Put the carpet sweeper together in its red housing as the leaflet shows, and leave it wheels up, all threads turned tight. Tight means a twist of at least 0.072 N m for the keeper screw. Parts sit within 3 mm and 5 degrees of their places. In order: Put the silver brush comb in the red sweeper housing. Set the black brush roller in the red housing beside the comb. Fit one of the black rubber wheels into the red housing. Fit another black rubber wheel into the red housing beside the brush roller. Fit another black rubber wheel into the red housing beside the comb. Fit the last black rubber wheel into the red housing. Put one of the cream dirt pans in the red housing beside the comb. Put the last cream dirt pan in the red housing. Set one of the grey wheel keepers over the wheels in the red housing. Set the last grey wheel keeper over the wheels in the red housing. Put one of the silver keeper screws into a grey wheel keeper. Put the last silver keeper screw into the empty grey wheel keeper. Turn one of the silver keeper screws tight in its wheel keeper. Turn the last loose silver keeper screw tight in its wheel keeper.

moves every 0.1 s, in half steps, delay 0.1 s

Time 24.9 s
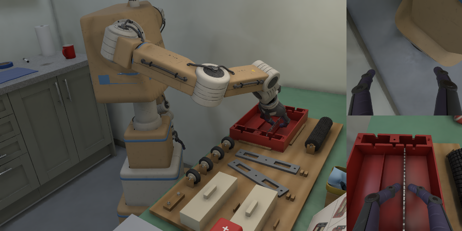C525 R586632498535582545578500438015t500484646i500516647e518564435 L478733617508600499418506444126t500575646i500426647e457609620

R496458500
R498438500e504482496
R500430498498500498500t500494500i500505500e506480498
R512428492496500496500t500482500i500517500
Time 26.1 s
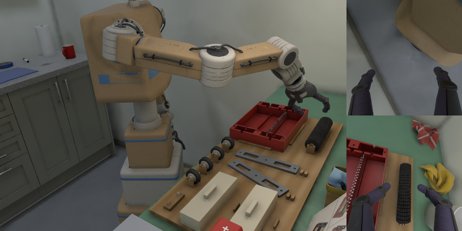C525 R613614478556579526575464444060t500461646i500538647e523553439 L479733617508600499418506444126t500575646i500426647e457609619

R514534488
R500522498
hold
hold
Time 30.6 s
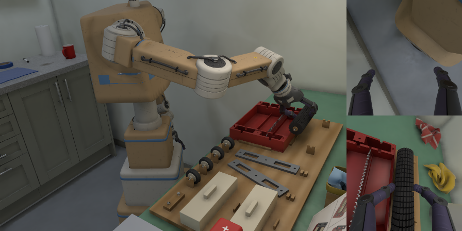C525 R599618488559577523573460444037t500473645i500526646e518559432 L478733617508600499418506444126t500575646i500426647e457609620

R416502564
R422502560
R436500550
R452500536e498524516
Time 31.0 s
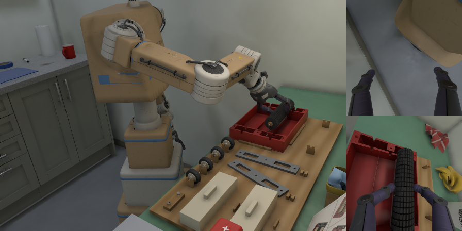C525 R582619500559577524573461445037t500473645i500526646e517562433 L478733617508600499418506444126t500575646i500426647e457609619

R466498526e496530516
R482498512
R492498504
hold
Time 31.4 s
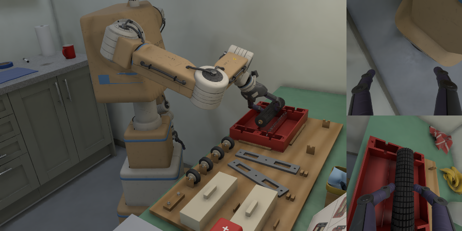C525 R579619503559577524574461445037t500473645i500526646e517566435 L478733617508600499418506444126t500575646i500426647e457609619

hold
hold
hold
R498498500
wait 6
R498504500
R500510498
R500508498
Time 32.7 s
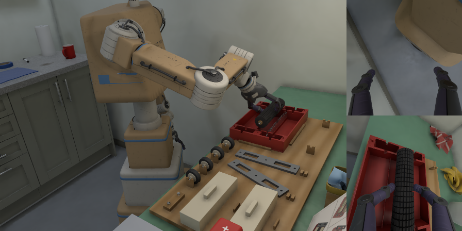C525 R580620503559577524574461445037t500473645i500526646e517567435 L478733617508600499418506444126t500575646i500426647e457609619

R498502498
hold
hold
R498506500
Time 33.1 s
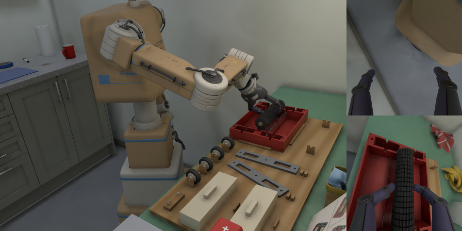C525 R580621502559577524574461445037t500473645i500526646e516567435 L478733617508600499418506444126t500575646i500426647e457609619

R498516500
R498522500
R498522500
R498520500
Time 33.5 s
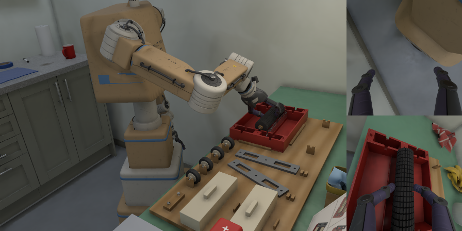C525 R580625503559577524574461445037t500473645i500526646e515570435 L478733617508600499418506444126t500575646i500426647e457609619

R498518498
R498510498
hold
hold
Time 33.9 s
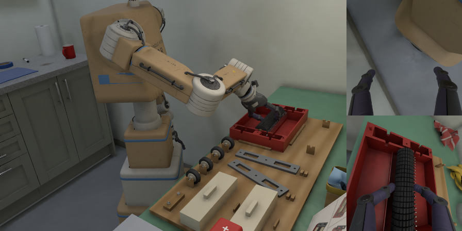C525 R580628502559577524574461445037t500473645i500527646e514571435 L478733617508600499418506444126t500575646i500426647e457609619

R498498500
Rt500510497i500484495
Rt500502499i500496499
Rt500498500i500501500
Rt500497500i500503500
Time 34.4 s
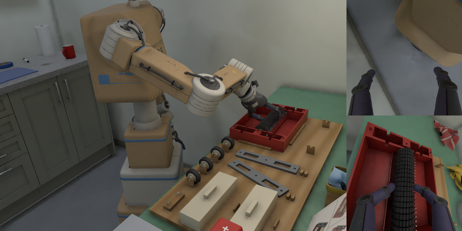C525 R580628502559577524573461445039t500472645i500527646e514571435 L478733617508600499418506444126t500575646i500426647e457609619

Rt500494500i500507500
Rt500492500i500509500
Rt500495500i500507500
Ri500503500
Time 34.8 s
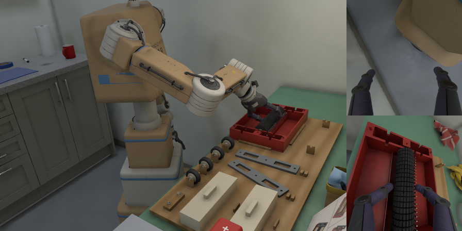C525 R580628503559577524574461445053t500465645i500535646e514571435 L479733617508600499418506444126t500575646i500426647e457609619

hold
hold
R498480500t500505500i500495500
R498458500
R498438500
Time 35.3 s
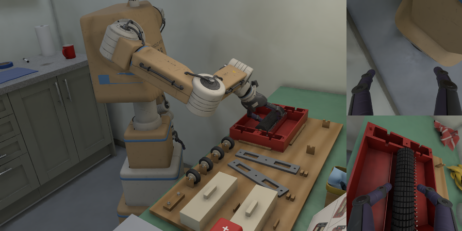C525 R580626503559577524573461445052t500466645i500534646e515570435 L478733617508600499418506444126t500575646i500426647e457609619

R498432500t500504500i500495500
R498440500t500502500e520462504
R498454500t500510498i500485497
R498474498t500503500i500494499
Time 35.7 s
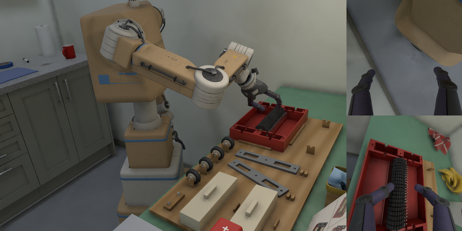C525 R580613503559577524573461445038t500472645i500527646e518563436 L478733617508600499418506444126t500575646i500426647e457609619

Rt500511498i500484496
R498496500t500496502i500506502
hold
hold
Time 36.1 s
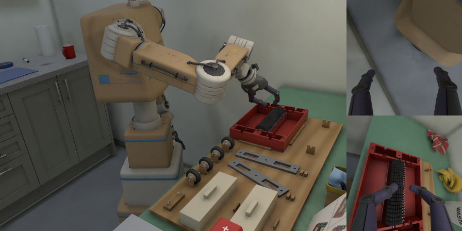C525 R580612503559577524573461445033t500474646i500523646e519563436 L479733617508600499418506444126t500575646i500426647e457609619

hold
Rt500499500 B500503499
B500512497
B501525493
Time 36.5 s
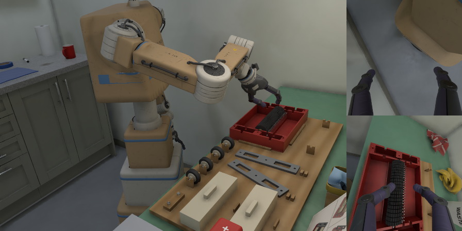C525 R580612503559577524573461444040t500471646i500528647e519563438 L479733619508600499417507444126t500575646i500426647e458609621

B501538490
B501550486
B501557484
B502564482
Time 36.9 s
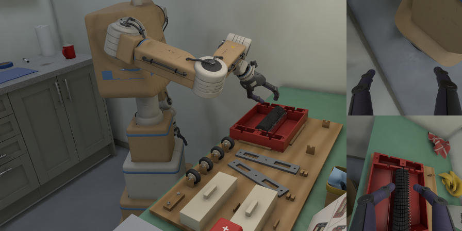C525 R581612518560577521571461442040t500471646i500528647e518563455 L485733637508600499415506447126t500575646i500426647e464609640

B502566482
B501566482
B501562483
B501556484
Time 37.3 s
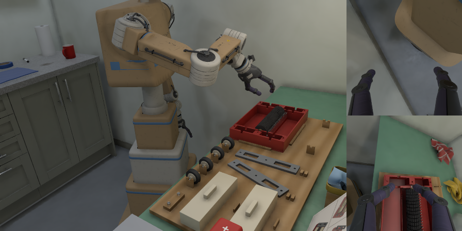C525 R584612539561577518568461438040t500471646i500528647e517563478 L493733662508600498413506452126t500575646i500426647e473609666

B501547487
B501535490
B501522494
hold
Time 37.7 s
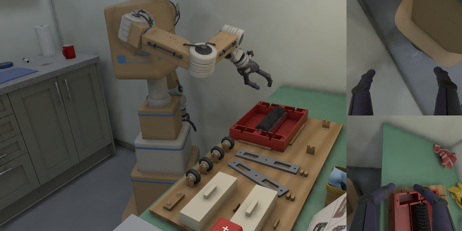C525 R586612550561577516566461436040t500471646i500528647e517563491 L499733675508600498411506454126t500575646i500426647e478609680

L498496498
hold
hold
hold
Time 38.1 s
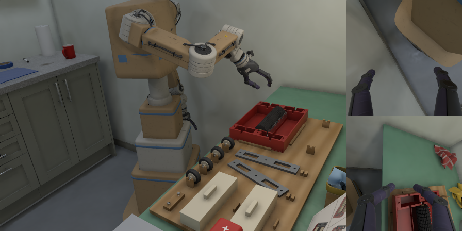C525 R586612550561577516566461436040t500471646i500528647e517563491 L499733676508600498411506454126t500575646i500426647e479609681

hold
hold
R488498484494494502500t500503500i500497500
R476498468486486504500t500504499i500495499
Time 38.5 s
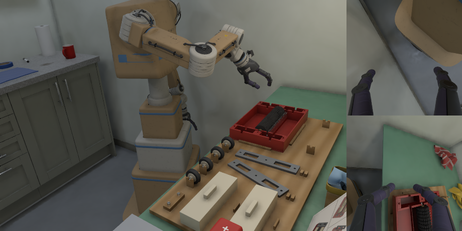C525 R585612549561578516567460437039t500472646i500527647e517562491 L499733676508600498411506454126t500575646i500426647e479609681

R464498448476476506500t500512496i500483495
R454498432470468506500t500505499i500493499e478464454
R446498416464460508500t500511497i500485495e472440444
R438500408458456512500t500496502i500507502e470426442
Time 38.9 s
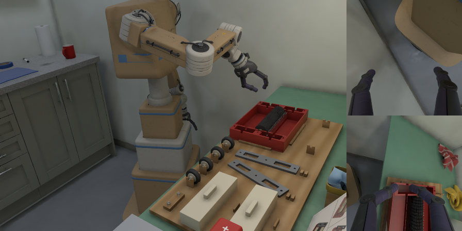C525 R578612538556582513578454457020t500480644i500516644e513555481 L499733676508600498411506454126t500575646i500426647e479609681

R436500404456456512500e466418446
R436500404456456512500e462428454
R436500404456456514500e460440458
R436500406456456514500e458450464
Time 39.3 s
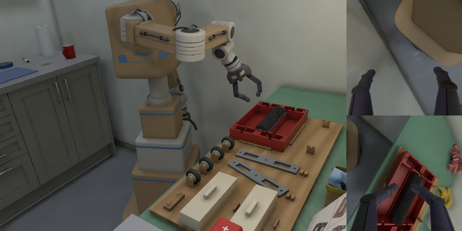C525 R566613519547588503588453499029t500477646i500522646e505541471 L499733676508600498411506454126t500575646i500426647e479609681

R434500406456454512500e452454466 Le498500502
R434500404456454512500i500500501e448456468
R434502406456456512500e446476470
R434498406456456512500e440486470
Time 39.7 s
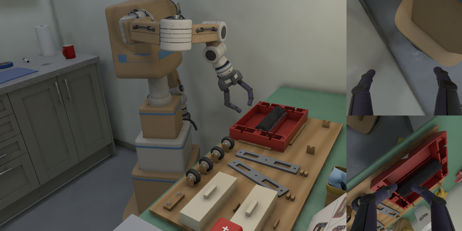C525 R553614499542590489585465540030t500476646i500523646e494533464 L499733676508600498411506454126t500575646i500426647e479609681

R434502406456456512500e436488472
R438502412458458512500e434492476
R444502420462462510500 Le500500500
R452506436468468508500
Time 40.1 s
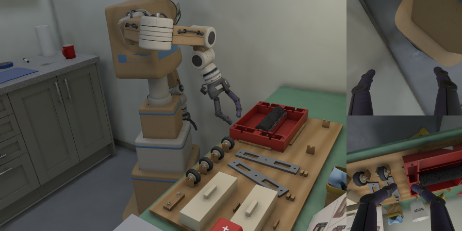C525 R540615479541588475569488571030t500476646i500523647e479533458 L499733676508600498411506454126t500575646i500426647e478609681

R470514458478480506500
R486524482488490504500
R496516496
hold
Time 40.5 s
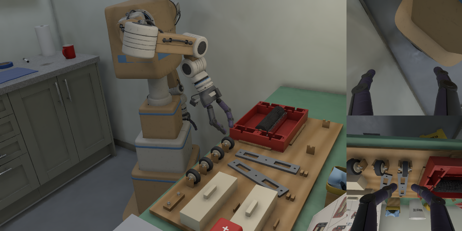C525 R535618471541586469560500580030t500476646i500523647e474536457 L499733676508600498411506454126t500575646i500426647e479609681

R498498502
hold
hold
hold
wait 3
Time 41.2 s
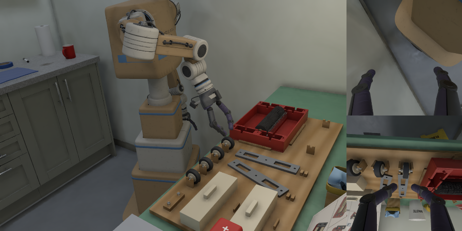C525 R535619471541586469560500580030t500476646i500523647e474536457 L499733676508600498411506454126t500575646i500426647e479609681

hold
R500496504
R500496506
hold
R498496502
hold
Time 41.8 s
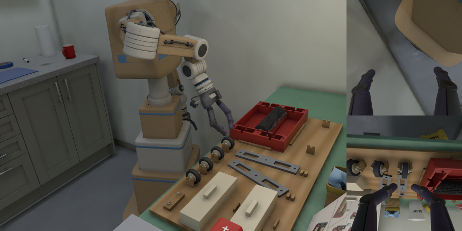C525 R535619472541586469560500580030t500476646i500523647e474536457 L499733676508600498411506454126t500575646i500426647e479609681

hold
hold
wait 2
R500510504
R500522506500502500500
